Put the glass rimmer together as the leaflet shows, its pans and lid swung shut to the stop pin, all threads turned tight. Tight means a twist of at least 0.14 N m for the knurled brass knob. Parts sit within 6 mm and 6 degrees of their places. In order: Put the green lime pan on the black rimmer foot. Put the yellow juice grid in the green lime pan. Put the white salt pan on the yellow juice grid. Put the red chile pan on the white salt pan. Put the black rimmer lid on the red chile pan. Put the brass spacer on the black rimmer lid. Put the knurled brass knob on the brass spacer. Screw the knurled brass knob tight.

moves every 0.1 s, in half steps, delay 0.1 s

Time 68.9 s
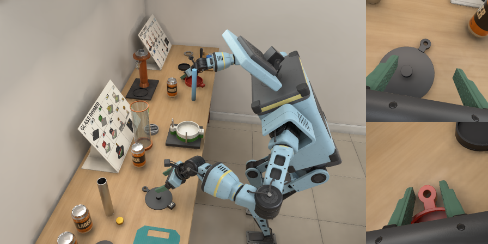C539 R505786727446571546565500576040e610735703 L479772475434572520528500596089e580732423

hold
hold
R500500500500500500460
hold
hold
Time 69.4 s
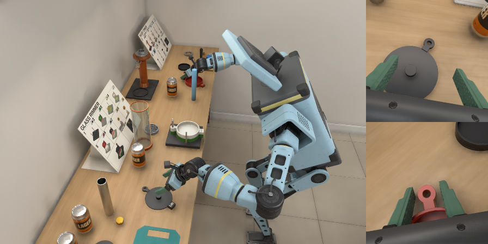C539 R505787727446571546565500576035e611735703 L479772474433572519527500596089e581731422

hold
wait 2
R500488500
R501472498
R501450493
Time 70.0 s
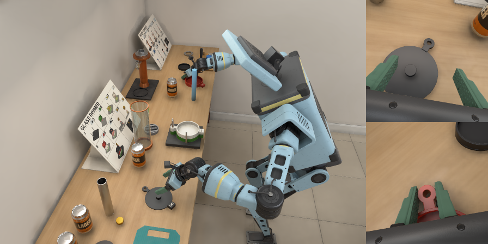C539 R505786727446571546565500576026e611734703 L479772474433572519527500596089e581731422

R499432483
R498414472498498499500 L498500499
R497404463498496499500
R498400456500494500500e495470503
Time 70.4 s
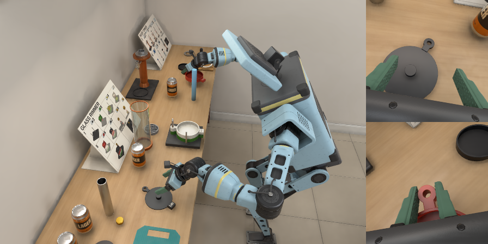C539 R505772724446571546565500576026e611731703 L479772474433572519527500596089e581731422

R498400453500494500500e490468502
R498402453e483476499
R496402452498496499500
R496404452498494499500
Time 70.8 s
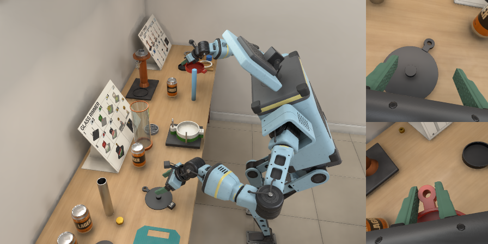C539 R504750714444571544562500579026e610725704 L479772474433572519527500596089e580731422

R497406451500494500500
R497416442500494500500
R496432431500494500500
R493456418501492498500
